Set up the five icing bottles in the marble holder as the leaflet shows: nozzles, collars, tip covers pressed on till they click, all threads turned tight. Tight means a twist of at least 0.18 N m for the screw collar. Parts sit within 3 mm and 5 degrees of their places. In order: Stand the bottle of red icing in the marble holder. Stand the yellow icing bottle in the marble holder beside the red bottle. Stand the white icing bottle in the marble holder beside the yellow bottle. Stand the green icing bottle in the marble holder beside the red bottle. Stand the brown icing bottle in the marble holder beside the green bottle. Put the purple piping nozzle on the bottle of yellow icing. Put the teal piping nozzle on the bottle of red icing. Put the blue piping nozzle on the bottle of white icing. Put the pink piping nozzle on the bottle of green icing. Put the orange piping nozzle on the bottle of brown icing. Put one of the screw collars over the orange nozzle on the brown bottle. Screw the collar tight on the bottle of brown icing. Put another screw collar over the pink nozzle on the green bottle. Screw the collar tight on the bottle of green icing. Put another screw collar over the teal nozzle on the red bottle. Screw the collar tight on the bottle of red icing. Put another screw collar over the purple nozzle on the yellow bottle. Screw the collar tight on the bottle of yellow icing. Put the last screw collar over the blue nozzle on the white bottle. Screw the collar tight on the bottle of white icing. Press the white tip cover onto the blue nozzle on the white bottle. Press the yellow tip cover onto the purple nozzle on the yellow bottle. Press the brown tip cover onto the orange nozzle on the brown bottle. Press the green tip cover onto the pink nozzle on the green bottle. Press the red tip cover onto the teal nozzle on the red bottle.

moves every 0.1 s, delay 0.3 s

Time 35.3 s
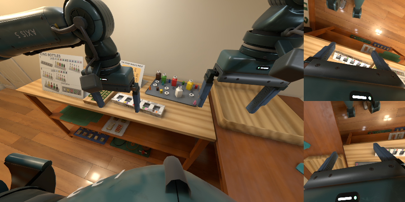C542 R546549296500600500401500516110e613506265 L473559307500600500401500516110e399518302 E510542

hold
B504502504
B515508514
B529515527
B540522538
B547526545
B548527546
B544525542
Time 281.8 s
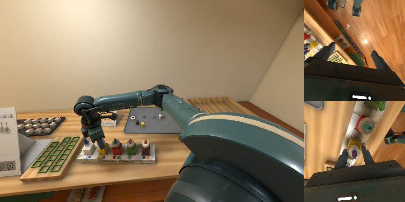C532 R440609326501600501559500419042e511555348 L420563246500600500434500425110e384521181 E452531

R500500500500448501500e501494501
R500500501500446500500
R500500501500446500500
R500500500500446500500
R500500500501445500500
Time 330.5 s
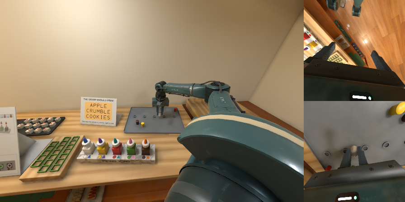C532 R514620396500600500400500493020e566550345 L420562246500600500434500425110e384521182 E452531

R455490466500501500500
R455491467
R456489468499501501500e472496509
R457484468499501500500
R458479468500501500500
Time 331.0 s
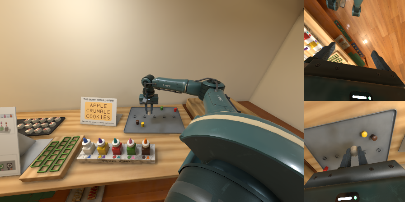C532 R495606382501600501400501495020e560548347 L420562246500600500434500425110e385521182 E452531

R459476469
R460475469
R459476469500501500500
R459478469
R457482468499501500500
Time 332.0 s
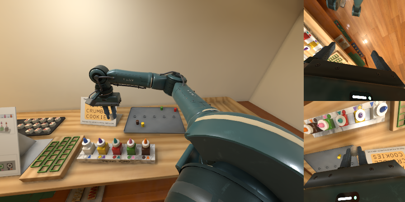C532 R447586346501600501400501498020e520543351 L420563246500600500434500425110e384521182 E452531

R468511476e469501486
R476514482e479503489
R487517490e490505494
R495518496
R498510499
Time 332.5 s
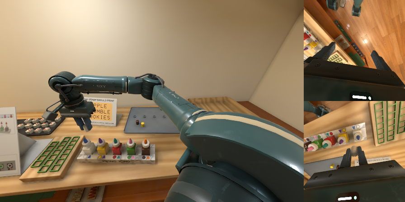C532 R426589330501600501400501500020e498543343 L420563246500600500434500425110e385521182 E452532

hold
hold
hold
R501501501
R501502500500501501500
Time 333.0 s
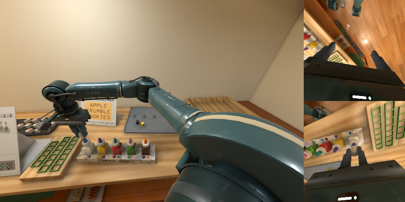C532 R422594327501600501400501500020e495544341 L420562246500600500434500425110e385521181 E452532

R501504500
R500505500500500500500
R500506500
R500506500
R500505500
R500505500
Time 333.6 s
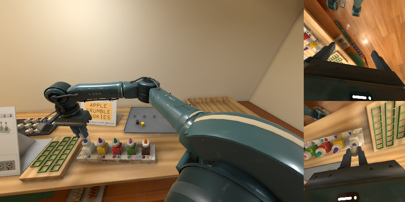C532 R422596327500600501400500501020e495545341 L420562246500600500434500425110e385521182 E452531

R500506500
R500506500
R500506500
R500506500
R500506500
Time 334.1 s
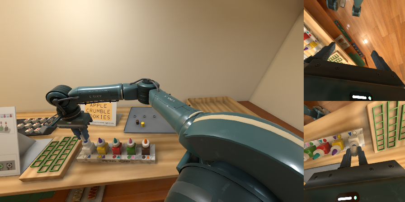C532 R422599327500600501400500501020e495547341 L420562246500600500434500425110e385521182 E452531

R500505500
R500505501
R500505501
R500507500
R500508500
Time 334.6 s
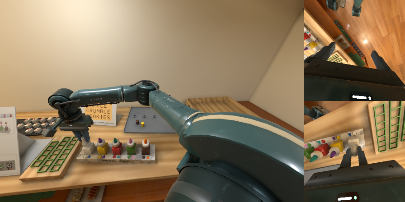C532 R422602327500600501400500501020e495548341 L420562246500600500434500425110e385521182 E452531

hold
R500506501
R500503501
R500501501
R500499501
R500497500
hold
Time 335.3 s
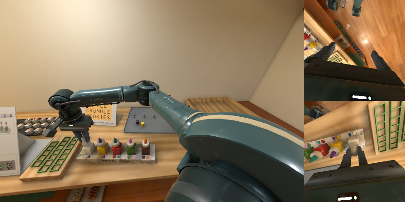C532 R422602327500600501400500501020e495548342 L420562246500600500434500425110e384521182 E452531

R500498500
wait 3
R500501500
hold
R500501500
R500501500500500500511
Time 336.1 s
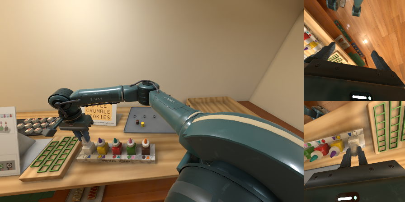C532 R422601327500600501400500501020e495548341 L420562246500600500434500425110e385521182 E452531

hold
hold
hold
hold
hold
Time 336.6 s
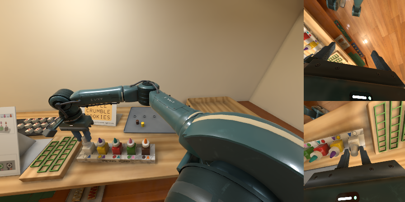C532 R422602327500600501400500501031e495548341 L420562246500600500434500425110e385521182 E452531

R500489500500500500504
R502480501
R507477505500499500500
R514482511500497500500
R523485519500496500500
R532488525500495500500
R538491530500494500500
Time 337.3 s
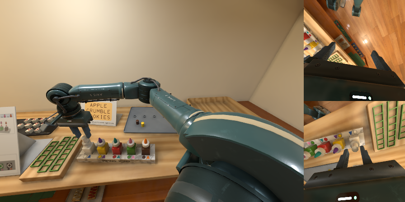C532 R423597327500600501400500500035e497545342 L420562246500600500434500425110e385521182 E452531

R540495532499493500500
R537502529499493500500
R534510527500494499496
R533520526500495499500
R533528527500495499500
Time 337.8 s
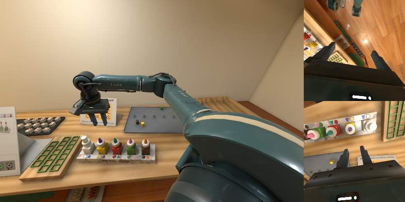C532 R440590341500600501400500490035e514543349 L420562246500600500434500425110e385521181 E452531

R533526527500494500500
R534519527500494500500
R537512528500494500500
R539508531500494500500
R539510531501494500500e530498496
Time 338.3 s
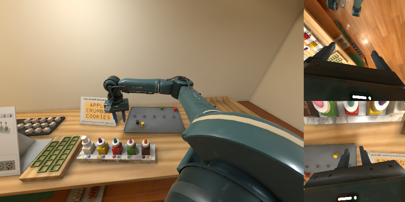C532 R459600356500600500402500479031e533548352 L420562246500600500434500425110e385521181 E452531

R536514529501494499504
R528518522500495499500
R520520516500497500500
R511520508500498500500
R504517503
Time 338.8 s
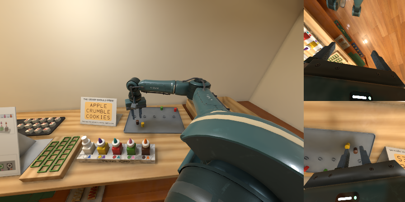C532 R478607371500600500405500468032e550549350 L420562246500600500434500425110e384521181 E452531

R500511501
hold
hold
hold
R500507499
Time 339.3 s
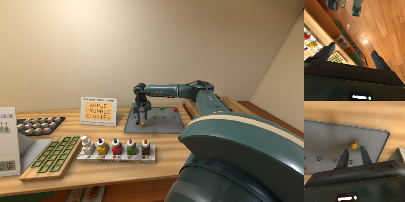C532 R484616376501600500406501465035e553551349 L420563246500600500434500425110e385521181 E452531

R501514499
R501520500
R500521501
R500518500
R499512500
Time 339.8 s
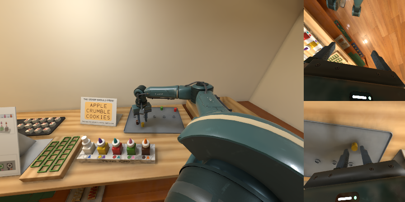C532 R484620376501600500406501465035e553552349 L420562246500600500434500425110e385521182 E452531

R500507500
R500504500
hold
hold
hold
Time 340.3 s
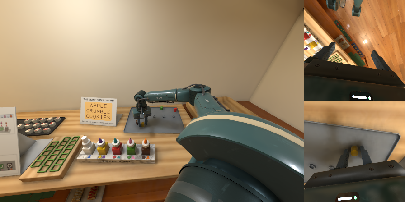C532 R484627376501600500406501465035e551555349 L420562246500600500434500425110e385521181 E452531

R500500500500500500465
hold
hold
hold
hold
hold
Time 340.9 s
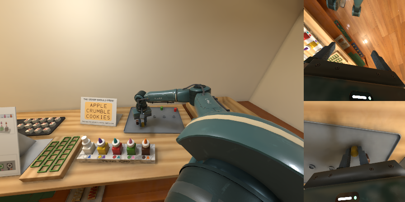C532 R484627376501600500406501465021e551555349 L420562246500600500434500425110e385521181 E452531

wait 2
R500488499
R499475498
R495464495
R491458490
R486457483
R480460477500501500500e490488503
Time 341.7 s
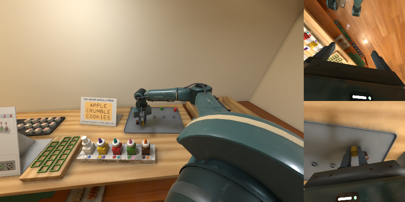C532 R484624376501600500406501465020e552553349 L420563246500600500434500425110e385521181 E452532

R474467472e481488505
R471475468
R473485469500501499500
R475490473500501500500
R481489479
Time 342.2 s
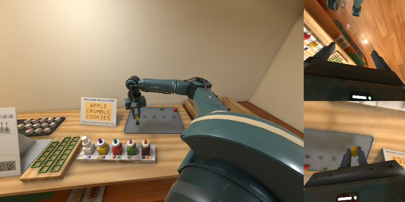C532 R475601366500600501406500466020e548547350 L420563246500600500434500425110e384521182 E452531

R485483483
R486477484
R486475485
R485480483500501500500
R483490481
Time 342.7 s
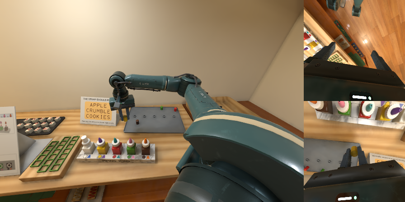C532 R464593352501600501406501467020e537545352 L420562246500600500434500425110e385521182 E452531

R478497475
R472502470499501500500
R470506467
R471508467500501500500
R476511473
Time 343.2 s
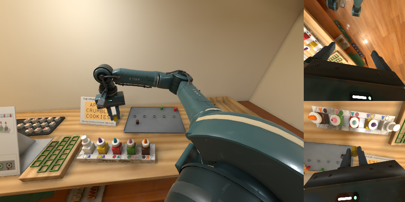C532 R454584342501600501405501468020e527541351 L420562246500600500434500425110e385521182 E452531

R483514481
R490517490
R496516496
R499510499
R500504500500500501500
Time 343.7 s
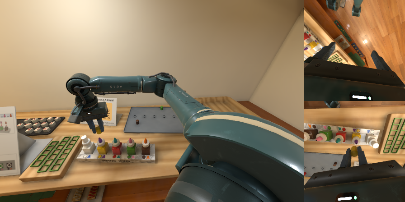C532 R442588328501600501405501469020e511543348 L420562246500600500434500425110e385521182 E452531

hold
hold
hold
R500501500
R500502500
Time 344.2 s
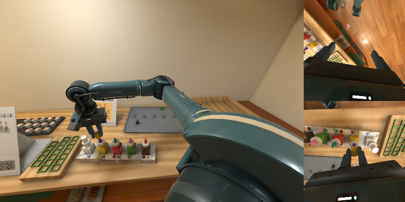C532 R440594326500600501405500469020e511545348 L420562246500600500434500425110e385521182 E452531

R501504500
R500506500
R500506500
R500506500
R500506500
R500506501
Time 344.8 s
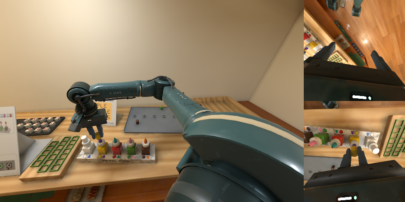C532 R440596326500600501405500469020e511546348 L420562246500600500434500425110e385521182 E452531

R500506501
R500506500
R500506500
R500506500
R500505500
